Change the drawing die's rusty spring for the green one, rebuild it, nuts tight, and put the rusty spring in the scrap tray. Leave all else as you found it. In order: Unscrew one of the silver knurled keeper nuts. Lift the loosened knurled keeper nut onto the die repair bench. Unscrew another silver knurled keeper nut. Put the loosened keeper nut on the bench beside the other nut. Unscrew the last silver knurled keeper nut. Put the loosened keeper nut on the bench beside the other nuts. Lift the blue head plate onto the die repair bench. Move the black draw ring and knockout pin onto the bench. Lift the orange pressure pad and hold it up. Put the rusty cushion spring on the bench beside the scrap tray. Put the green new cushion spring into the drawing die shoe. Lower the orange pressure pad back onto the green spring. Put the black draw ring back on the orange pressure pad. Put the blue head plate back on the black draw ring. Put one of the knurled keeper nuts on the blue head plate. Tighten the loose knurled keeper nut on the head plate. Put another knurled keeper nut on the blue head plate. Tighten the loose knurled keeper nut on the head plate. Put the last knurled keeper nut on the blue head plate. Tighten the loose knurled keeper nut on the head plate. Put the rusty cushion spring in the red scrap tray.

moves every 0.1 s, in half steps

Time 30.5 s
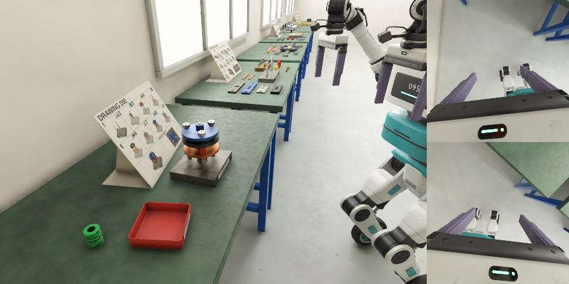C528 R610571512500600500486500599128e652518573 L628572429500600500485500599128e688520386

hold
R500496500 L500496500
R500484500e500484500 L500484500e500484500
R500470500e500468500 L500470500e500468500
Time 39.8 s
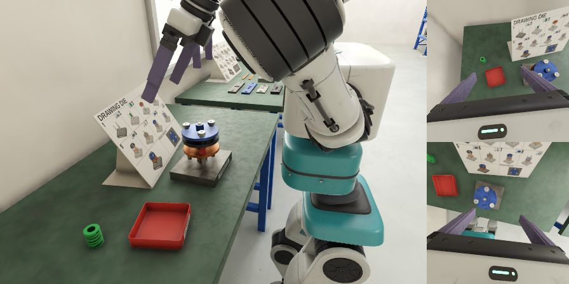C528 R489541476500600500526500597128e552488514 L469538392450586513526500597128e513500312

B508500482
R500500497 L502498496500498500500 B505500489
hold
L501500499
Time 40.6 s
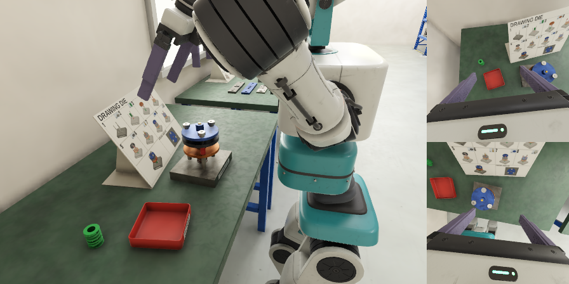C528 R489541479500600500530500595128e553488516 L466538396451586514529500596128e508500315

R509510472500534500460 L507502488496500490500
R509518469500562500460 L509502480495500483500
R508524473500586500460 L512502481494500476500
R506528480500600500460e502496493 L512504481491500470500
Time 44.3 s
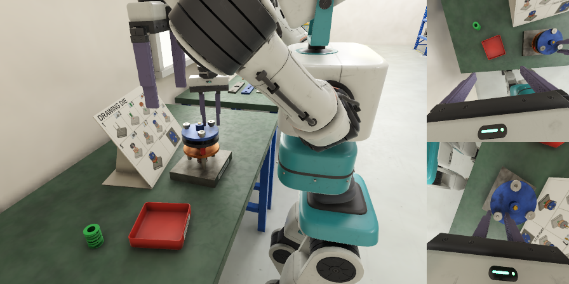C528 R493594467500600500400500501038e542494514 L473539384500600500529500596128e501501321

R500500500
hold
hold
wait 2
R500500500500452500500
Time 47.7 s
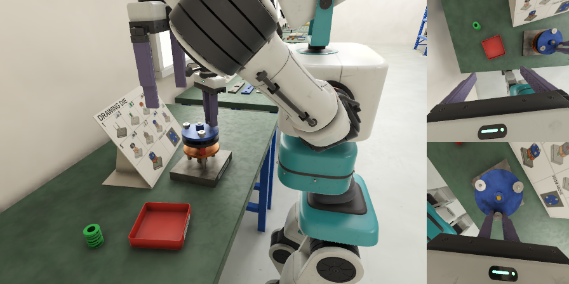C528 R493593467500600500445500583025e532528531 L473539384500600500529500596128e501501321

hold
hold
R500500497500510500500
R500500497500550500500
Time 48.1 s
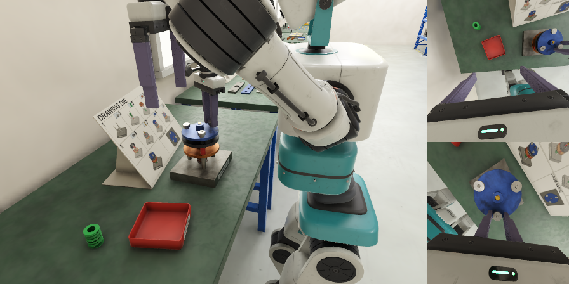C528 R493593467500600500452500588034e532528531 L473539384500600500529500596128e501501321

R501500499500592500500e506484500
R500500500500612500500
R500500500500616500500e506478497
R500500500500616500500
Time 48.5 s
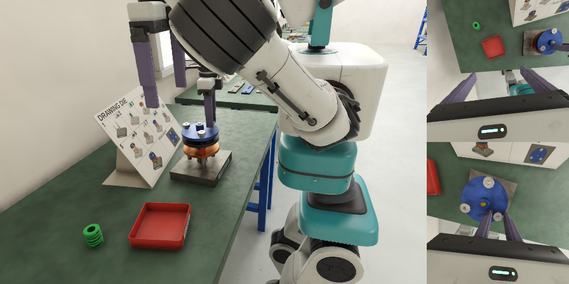C528 R493593467500600500533500594034e533524530 L473539384500600500529500596128e501500321

R500500500500616500500
R500500500500616500500e506478495
R500500500500616500500
R500500500499616501500
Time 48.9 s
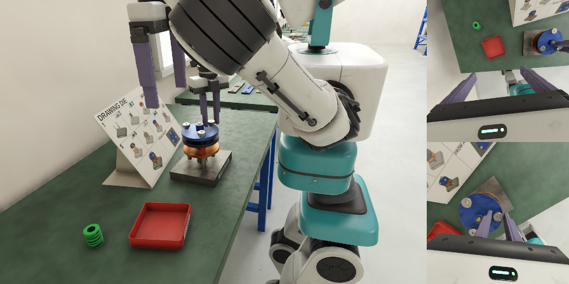C528 R493594467500600501594500535034e534520529 L473539384500600500529500596128e501501321

R500500500499616501500e509478495
R500498500500616500500
R500498500500614500500
R500500500500614500500e506474492
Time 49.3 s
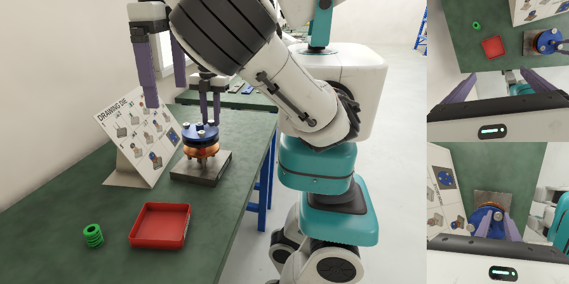C528 R493593467500600500587500450034e535515527 L473539384500600500529500596128e501501321

R500500500500616500500
R500500500499616501500
R500500500500616500500e510472488
R500500500500616500500
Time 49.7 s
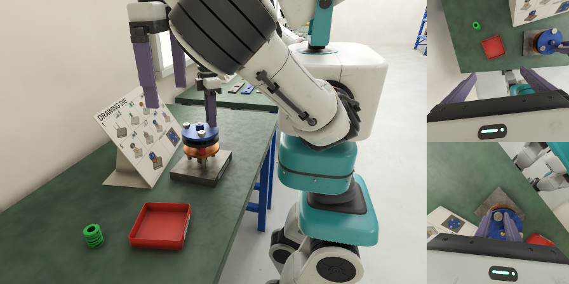C528 R493593467500600500517500401034e537509525 L473539384500600500529500596128e501501321

R499500499500616500500
R500500500500616500500e509470483
R501500501500616500500
R501500499500614500500
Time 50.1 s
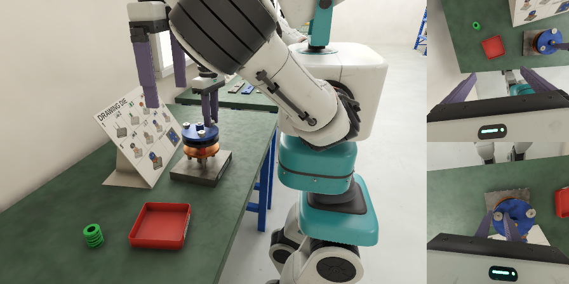C528 R493593467500600500435500424034e539503521 L473539384500600500529500596128e501500321

R500500500500614500500e511466473
R500500500500616500500
R500498500500608500467
R500500500500568500500
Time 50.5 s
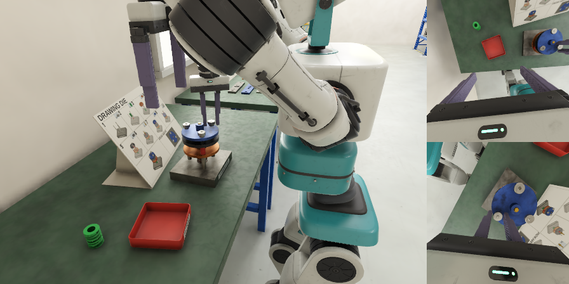C528 R493593467500600500400500495034e541496516 L473539384500600500529500596128e501501321

R500500500500526500500
hold
hold
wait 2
R500500500500450500500
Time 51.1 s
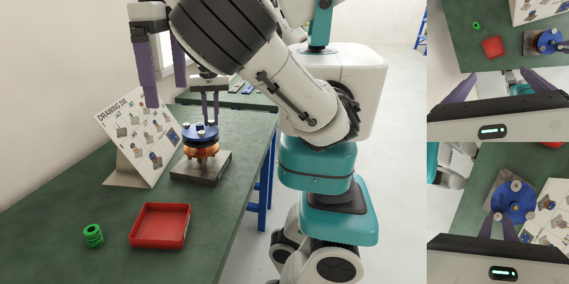C528 R493593467500600500400500500024e542495515 L473539384500600500529500596128e501501321

R500500500500402500500
R500500500500386500500
R500500500500384500500e489530524
R500500500500384500500
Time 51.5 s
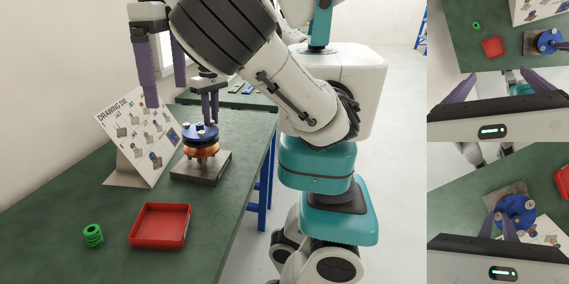C528 R493593467500600500423500436024e539502521 L473539384500600500529500596128e501500321

R500500500500384500500
R500500500500384500500
R500500500500384500500e492526515
R501500501500384500500
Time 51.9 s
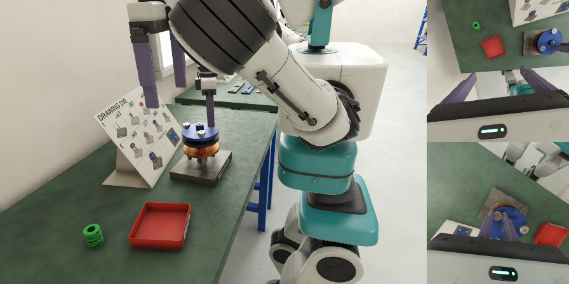C528 R493593466500600500511500401024e537508525 L473539384500600500529500596128e501500321

R501500501500384500500
R501500501500384500500
R501500501500384500500e495522510
R501500501500384500500
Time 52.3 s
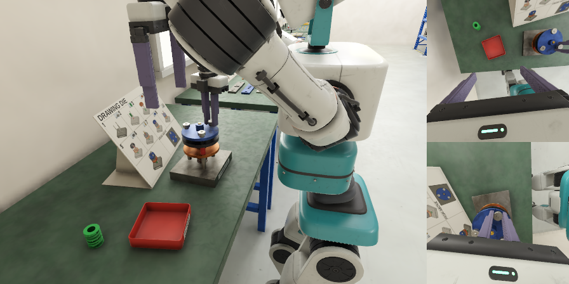C528 R493593466500600500584500446024e535514527 L473539384500600500529500596128e501500321

R500500503500384500500
R500500503500384500500e496520507
R500500503500384500500
R500500503500384500500
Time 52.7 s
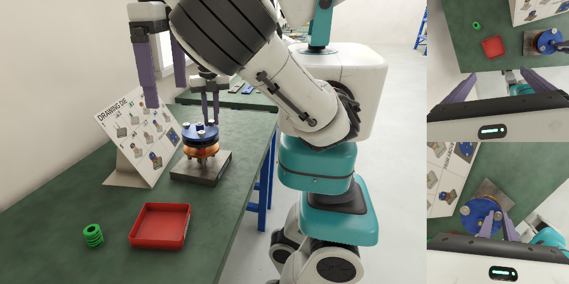C528 R493593466500600500598500519024e534519529 L473539384500600500529500596128e501501321

R499500501500384500500e496518507
R499500501500384500500
R499500501500384500500
R499500501500384500500e497520506
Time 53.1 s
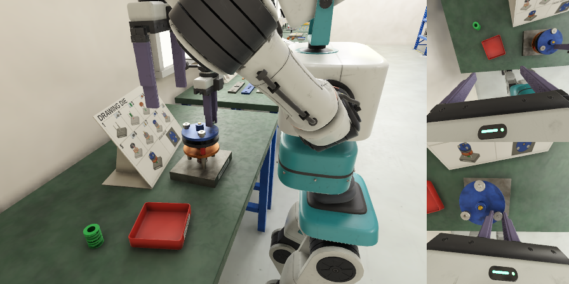C528 R493593466500600500537500593024e533524530 L474539384500600500529500596128e501500321

R499500501500384500500
R499500501500384500500e497514503
R499500501500392500510
R499500501500434500509
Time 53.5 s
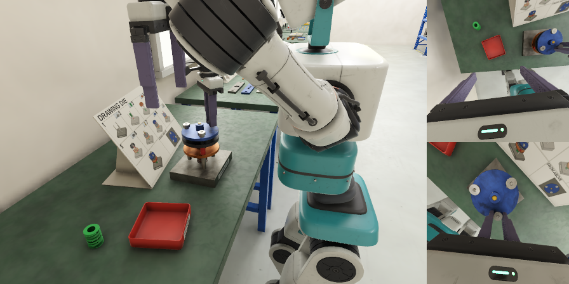C528 R493593467500600500454500589024e532528531 L473539384500600500529500596128e501500321

R497500500500476500500
hold
hold
R501500499
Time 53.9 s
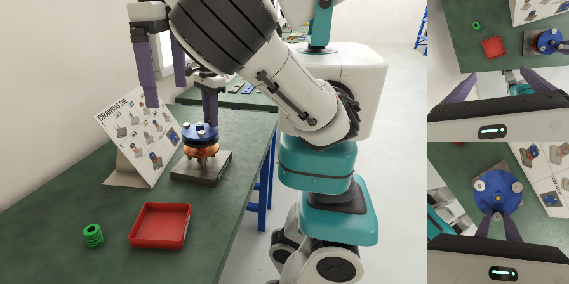C528 R493593467500600500445500584033e532528531 L473539384500600500529500596128e501500321

R501500499500510500500
R500500500500550500500
R500500500500592500500e504484499
R500500500500612500500
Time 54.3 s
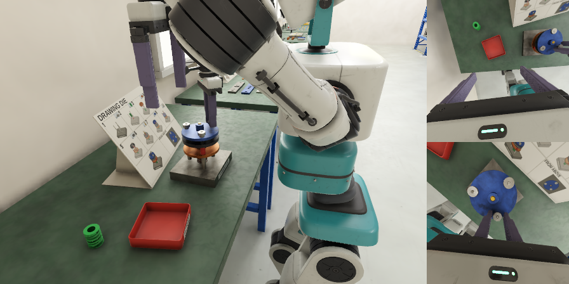C528 R493593467500600500479500598033e532527530 L473539384500600500529500596128e501500321

R501500499500616500500
R500500500499616501500e509478497
R500500500499616501500
R500498500499616499500
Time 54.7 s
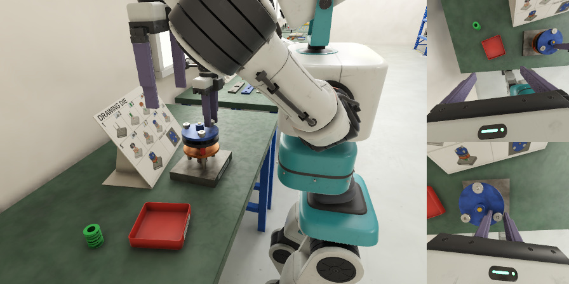C528 R493593467499600500562500579033e534522530 L473539384500600500529500596128e501501321

R500500500499616499500e504478493
R500500500500616500500
R501500499500614500500
R500500500500614500500
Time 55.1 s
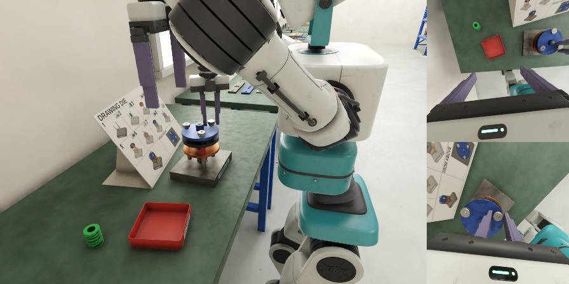C528 R493593467500600500600500503033e535518528 L473539384500600500529500596128e501501321

R499500501500616500500e509474492
R500500500500616500500
R500498500500616500500
R500498500500616500500
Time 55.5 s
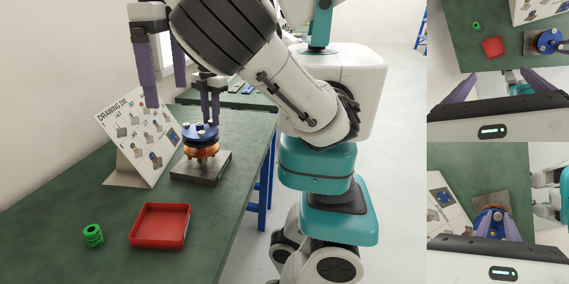C528 R493593467500600500574500433033e536513527 L473539384500600500529500596128e501501321

R500500500500616500500e507470488
R500500500500616500500
R500500500501616501500
R500500500500616500500e509470480
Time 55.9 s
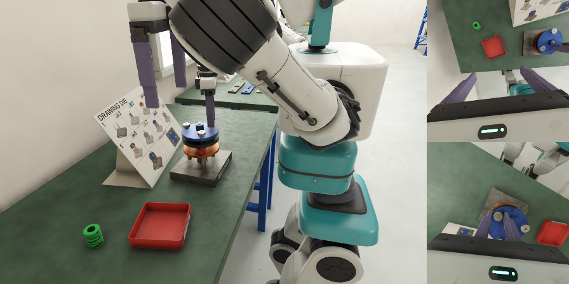C528 R493593467500600500484500401033e538507524 L473539384500600500529500596128e501500321

R500500500500616500500
R500500500500614500500
R500500500500614500500
R500500500500616500500e511464471
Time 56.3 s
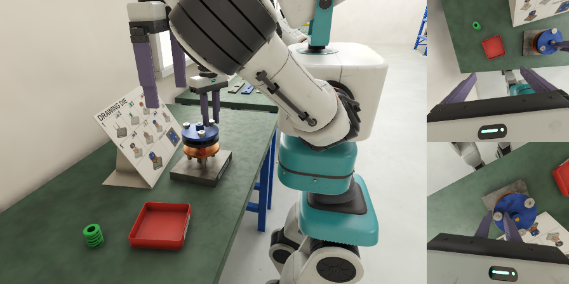C528 R493593467500600500420500440033e540500519 L473539384500600500529500596128e501501321

R500500500500608500467
R500500500500568500500
R500500500500526500500
hold
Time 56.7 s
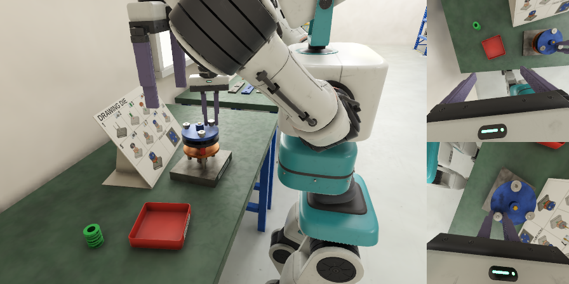C528 R493593467500600500400500500025e542495515 L473539384500600500529500596128e501501321

hold
hold
hold
R500500500500450500500
R500500500500402500500
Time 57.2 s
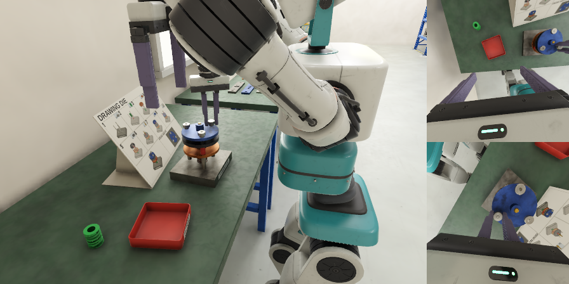C528 R493593467500600500403500475024e541497516 L473539384500600500529500596128e501501321

R500500500500386500500
R500498500500384500500
R500498500500384500500e491528520
R500498500500384500500
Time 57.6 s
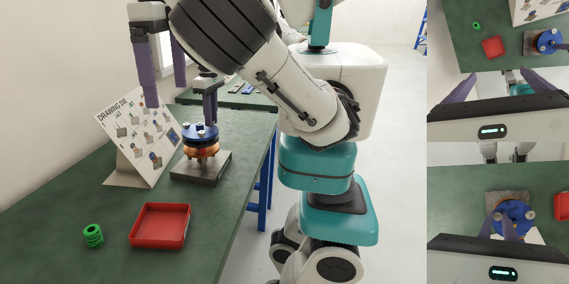C528 R493593467500600500458500409024e539504522 L473539384500600500529500596128e501501321

R500498500500384500500
R500498500500384500500
R500498500500384500500e493524512
R500498500500384500500
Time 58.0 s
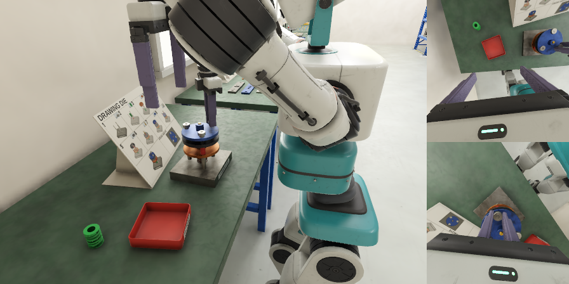C528 R493593466500600500543500410024e537510526 L473539384500600500529500596128e501500321

R500498500500384500500
R500498500500384500500e495522510
R499498501500384500500
R499498501500384500500
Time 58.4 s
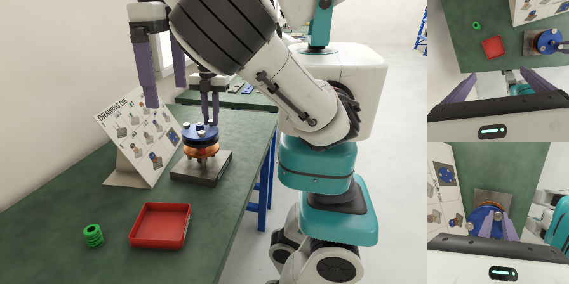C528 R493593466500600500597500476024e535516528 L473539384500600500529500596128e501501321

R499498501500384500500e496520507
R499498501500384500500
R499498501500384500500
R499498501500384500500e496518507
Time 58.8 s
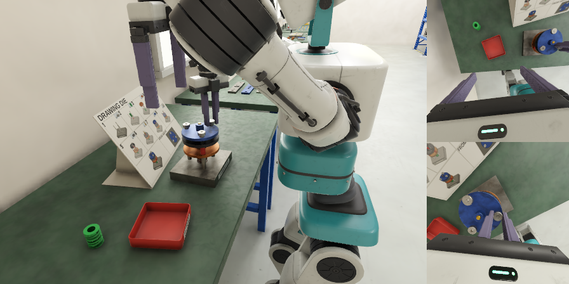C528 R493593466500600500580500559024e534521529 L473539384500600500529500596128e501501321

R499498501500384500500
R499498501500384500500
R499498501500384500500e498514504
R499498501500384500500
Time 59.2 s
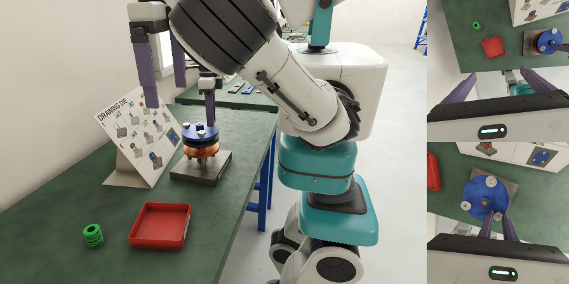C528 R493593467500600500505500600024e533525530 L473539384500600500529500596128e501501321

R499498501500384500500
R499498501500392500510
R499498501500432500509
hold
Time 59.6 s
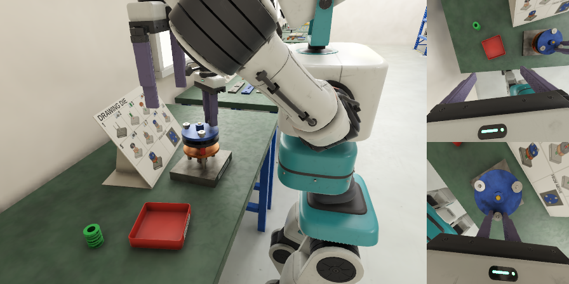C528 R493593467500600500445500584035e532529531 L473539384500600500529500596128e501501321

hold
R501502499500508500500e501492499
R501502499500548500500e504486499
R501500499500592500500
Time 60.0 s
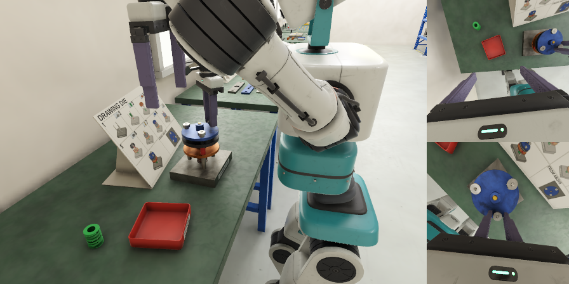C528 R493593467500600500468500595033e532527531 L473539384500600500529500596128e501501321

R500500500500612500500
R500500500499616499500e506480497
R500500500499616499500
R500500500500616500500
